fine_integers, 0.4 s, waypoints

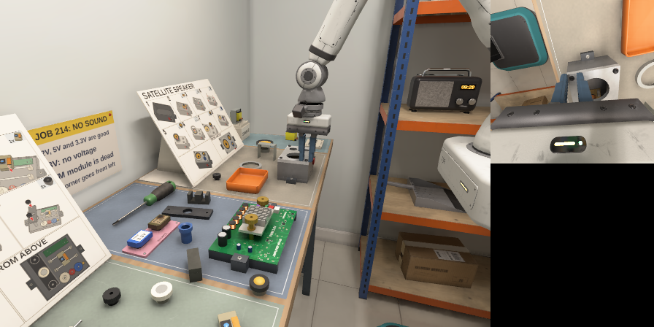R 502 -44 79, 0 1 -100, 100 -9 0, 15. Base. Camera 397 748 357, 32 -88 -35, -94 -34 -1
50225,-4441,7948,-23188,-21157,-94,1505,0,0,0

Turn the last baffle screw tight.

50257,-4442,8005,-18277,-25485,-73,5,23,0,0
